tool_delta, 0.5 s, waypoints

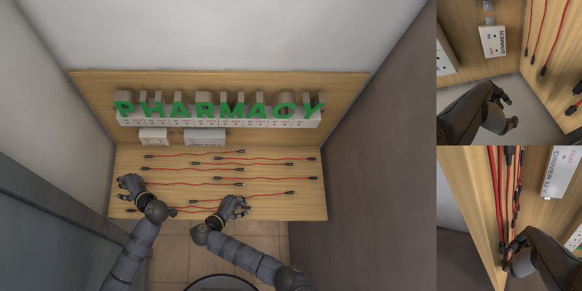R 99 1273 281, 82 57 5, -2 -6 100, 8, tips 15 30 124, 15 62 126, 6 43 74, -10 40 66, -21 39 60. L -333 1158 319, -82 57 0, 0 -1 -100, 15, tips 15 -25 124, 15 -68 125, 6 -44 74, -10 -40 66, -21 -39 60. Base. Camera 1287, 0 92 39, 100 0 0

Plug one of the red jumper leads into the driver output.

R504500503500500500492t500507500i501488500m500500500r500500500l500500500 L500500500500500500499t500500501i500500500m500500500r500500500l500500500 B500500500
